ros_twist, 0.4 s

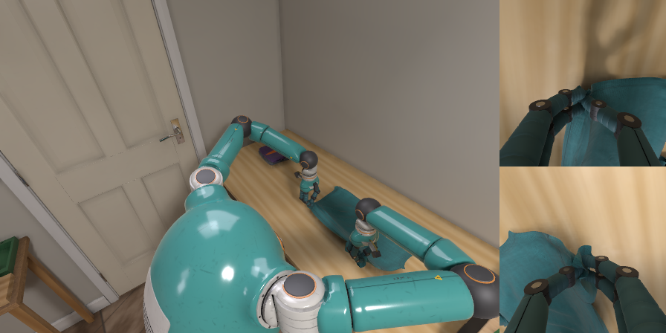R 441 -124 829, 6 0 -100, -93 36 -5, 0, tips 0 -7 145, 12 6 145, -12 6 146. L 492 187 820, 7 1 -100, 100 1 7, 0, tips 0 7 145, 12 -4 146, -12 -4 146. Base. Camera -89 -435 1654, 36 72 -59, 84 -52 -12

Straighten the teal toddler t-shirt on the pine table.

right_twist: {linear: {x: 0.054, y: -0.003, z: 0.122}, angular: {x: -0.03, y: -0.19, z: 0.23}}
right_gripper: {position: 0.000}
right_thumb: {thumb_x: 0.000, thumb_y: 0.000, thumb_z: 0.000}
right_index: {index_x: 0.000, index_y: 0.000, index_z: 0.000}
right_middle: {middle_x: 0.000, middle_y: 0.000, middle_z: 0.000}
left_twist: {linear: {x: 0.040, y: 0.000, z: 0.104}, angular: {x: 0.00, y: -0.20, z: 0.00}}
left_gripper: {position: 0.000}
left_thumb: {thumb_x: 0.000, thumb_y: 0.000, thumb_z: 0.000}
left_index: {index_x: 0.000, index_y: 0.000, index_z: 0.000}
left_middle: {middle_x: 0.000, middle_y: 0.000, middle_z: 0.000}
cmd_vel: {linear: {x: 0.000, y: 0.000}, angular: {z: 0.000}}
